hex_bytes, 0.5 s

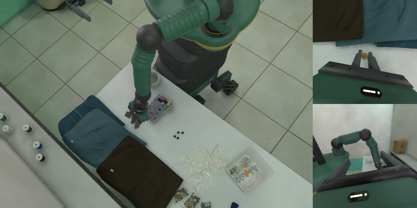R -311 842 783, 76 7 -64, -63 -11 -77, 110. L -233 1323 456, -28 94 -20, -58 0 82, 23. Camera 1367, -9 92 39, 100 9 0

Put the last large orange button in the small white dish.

8008008008008008000007A5AA644A6C67F4B3CDD4
